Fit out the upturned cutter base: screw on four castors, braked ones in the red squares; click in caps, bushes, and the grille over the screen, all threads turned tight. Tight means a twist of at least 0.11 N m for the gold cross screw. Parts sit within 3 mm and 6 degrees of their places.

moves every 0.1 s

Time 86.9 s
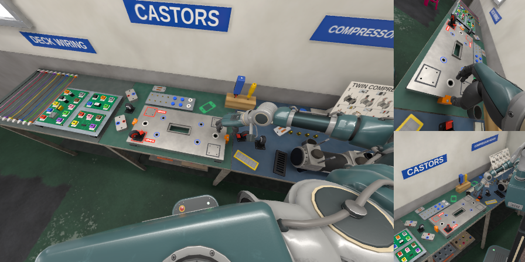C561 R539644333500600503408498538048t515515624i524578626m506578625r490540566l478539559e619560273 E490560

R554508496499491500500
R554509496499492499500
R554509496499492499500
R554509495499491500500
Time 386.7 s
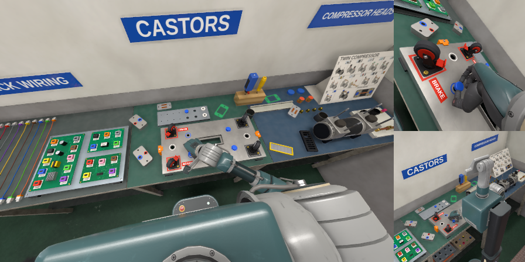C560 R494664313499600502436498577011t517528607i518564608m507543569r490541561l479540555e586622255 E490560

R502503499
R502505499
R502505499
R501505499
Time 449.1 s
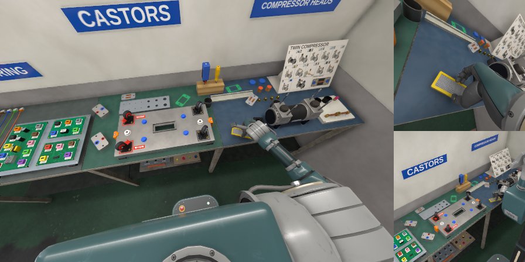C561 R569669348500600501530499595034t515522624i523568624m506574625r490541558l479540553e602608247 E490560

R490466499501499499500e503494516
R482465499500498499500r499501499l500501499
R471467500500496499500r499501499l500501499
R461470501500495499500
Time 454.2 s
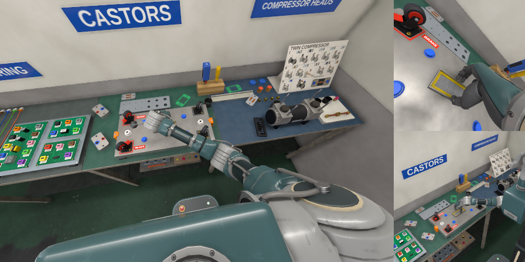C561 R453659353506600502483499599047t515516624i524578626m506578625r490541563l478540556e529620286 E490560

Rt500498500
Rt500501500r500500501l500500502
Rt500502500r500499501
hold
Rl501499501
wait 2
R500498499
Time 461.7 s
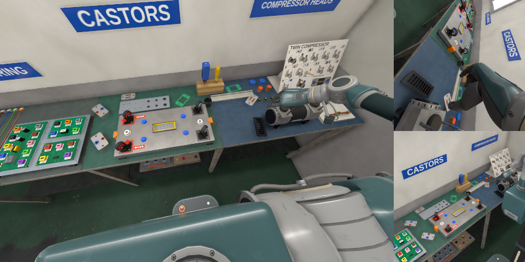C561 R599622359501588547400500503051t515502625i515592626m506544574r490540566l479539560e623548260 E490560

R500478494
R499490493
hold
R498499492
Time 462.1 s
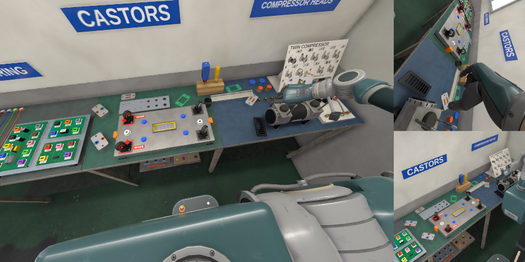C561 R599619359501588547400500503051t515502625i515592626m506544574r490540566l479539560e623545259 E490560

hold
hold
R498499493
B495503499
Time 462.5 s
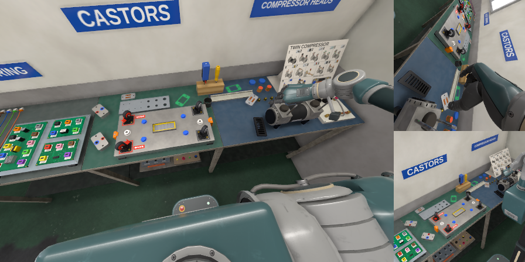C561 R599618359501588547400500503051t515502625i515592626m506544574r490540566l479539560e623545259 E490560

B490506499
B488507499
R498496490501499500500
hold
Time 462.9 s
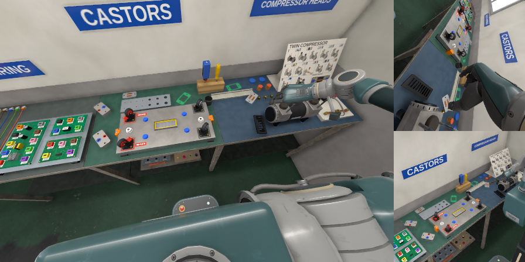C560 R599618360501588547400500503051t515502625i515592626m506544574r490540566l479539560e624544261 E490560

hold
R500502495
hold
hold
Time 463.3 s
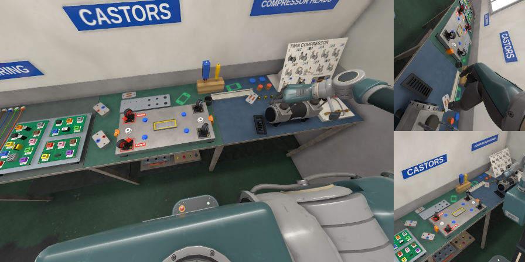C561 R599619359501588547400499503051t515502625i515592626m506544574r490540566l479539560e623545259 E490560

hold
hold
hold
hold
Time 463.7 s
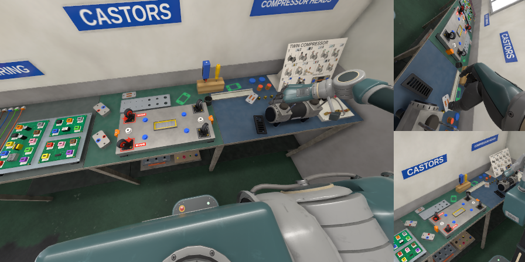C561 R599619359501588547400500503051t515502625i515592626m506544574r490540566l479539560e623545259 E490560

R499499493
R499503493e500531503
R499510493e500538503
R499519493e500545503
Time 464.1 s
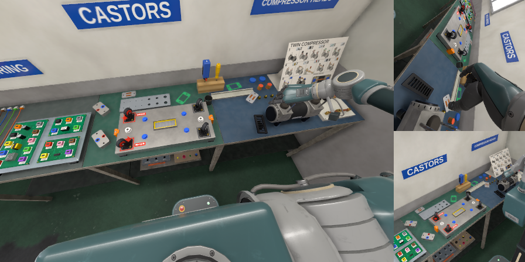C561 R599619360501588547400500503051t515502625i515592626m506544574r490540566l479539560e623545260 E490560

R499525493e500549504
R498524493e499548504
R498520494e499545504
R499517494e499542504
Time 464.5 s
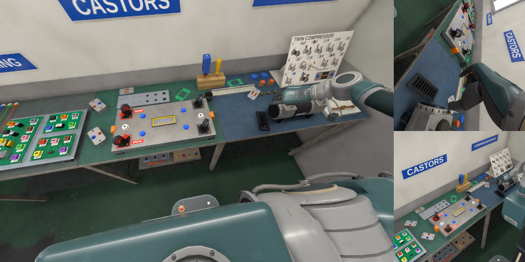C561 R599620360501588547400499503051t515502625i515592626m506544574r490540566l479539560e623546259 E490560

R500512494e499538504
Re499531504
hold
hold
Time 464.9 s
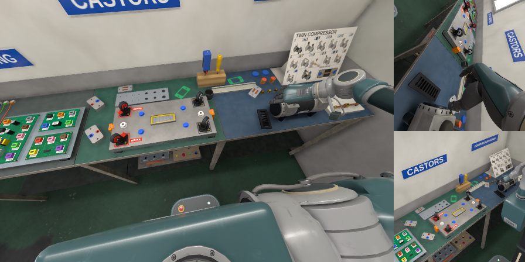C561 R599618360501588547400499503051t515502625i515592626m506544574r490540566l479539560e623546259 E490560

hold
R499500494
R499501494
R499503494
R499506494
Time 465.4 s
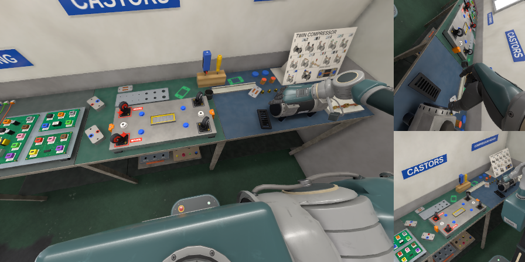C561 R599619360501588547400499503051t515502625i515592626m506544574r490540566l479539560e623547259 E490560

R499511495
R500515495
R500519496
R500520496
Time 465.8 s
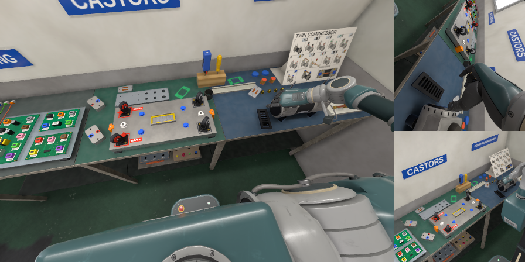C561 R599626360501588547400499502051t515502625i515592626m506544574r490540566l479539560e623551260 E490560

R500521496501500500500
R500521496501501500500
R500522496
R500521497
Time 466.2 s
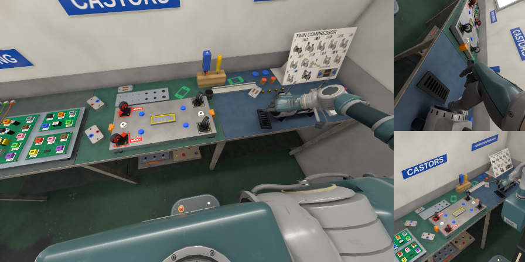C561 R599635360501588547400499503051t515502625i515592626m506544574r490540566l479539560e623559261 E490560

R500521497e491540508
R500521497
R500522497
R500520498
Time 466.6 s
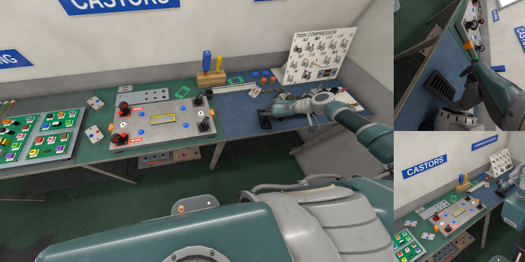C561 R599644361501588547400499503051t515502625i515592626m506544574r490540566l479539560e621568262 E490560

R499518498
R500514497
R500510497
R500506497
